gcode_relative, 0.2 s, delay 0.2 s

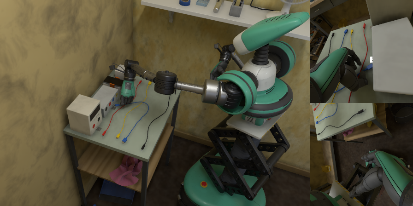R 258 -43 924, -72 64 -24, 55 32 -77, 96, tips 15 -12 123, 21 106 124, 4 106 125, -13 107 122, -28 104 102. L 585 406 822, 18 13 -98, 74 -67 5, 9, tips 18 -30 107, 18 -64 108, 6 -44 74, -10 -40 66, -21 -39 59. Base. Camera -314 1150 1901, 48 -55 -68, -71 -70 6

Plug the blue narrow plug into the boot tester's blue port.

T2 G91 G1 X1.8 Y0.9 Z-7.7 A0.2 B-0.2 C0.3 S9.7
